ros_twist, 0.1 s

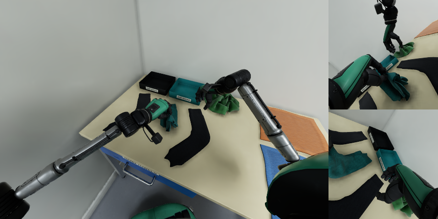R 501 -332 931, -1 0 -100, 100 8 -1, 45, tips 15 17 124, 21 77 125, 5 77 125, -12 78 121, -27 79 109. L 476 -145 929, 34 -46 -82, -46 68 -57, 0, tips 15 -41 124, 22 -54 127, 8 -54 127, -12 -47 122, -28 -49 109. Base. Head -15 40. Camera 122 -22 1331, 68 -20 -71, -26 -97 2

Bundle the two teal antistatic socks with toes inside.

right_twist: {linear: {x: 0.000, y: 0.000, z: 0.000}, angular: {x: 0.00, y: 0.00, z: 0.00}}
right_gripper: {position: 0.045}
right_thumb: {thumb_x: 0.000, thumb_y: 0.000, thumb_z: 0.000}
right_index: {index_x: 0.000, index_y: 0.000, index_z: 0.000}
right_middle: {middle_x: 0.000, middle_y: 0.000, middle_z: 0.000}
right_ring: {ring_x: 0.000, ring_y: 0.000, ring_z: 0.000}
right_little: {little_x: 0.000, little_y: 0.000, little_z: 0.000}
left_twist: {linear: {x: -0.034, y: 0.040, z: -0.004}, angular: {x: -0.25, y: -0.16, z: -0.01}}
left_gripper: {position: 0.000}
left_thumb: {thumb_x: 0.000, thumb_y: 0.000, thumb_z: 0.000}
left_index: {index_x: 0.000, index_y: 0.000, index_z: 0.000}
left_middle: {middle_x: 0.000, middle_y: 0.000, middle_z: 0.000}
left_ring: {ring_x: 0.000, ring_y: 0.000, ring_z: 0.000}
left_little: {little_x: 0.000, little_y: 0.000, little_z: 0.000}
cmd_vel: {linear: {x: 0.000, y: 0.000}, angular: {z: 0.00}}
head: {pan: 0.00, tilt: 0.00}
